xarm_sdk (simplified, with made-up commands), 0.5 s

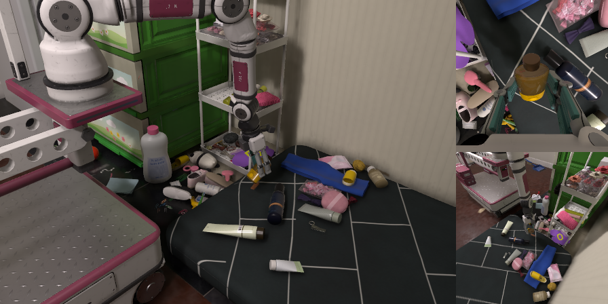R 863 -204 185, 21 -10 -97, -33 -94 3, 53. Camera -73 -938 973, 62 59 -52, 69 -73 0
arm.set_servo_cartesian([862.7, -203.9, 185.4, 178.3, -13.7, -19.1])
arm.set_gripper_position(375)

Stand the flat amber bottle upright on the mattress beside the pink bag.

arm.set_servo_cartesian([914.3, -217.8, 190.3, 179.2, -34.9, -26.4])
arm.set_gripper_position(286)
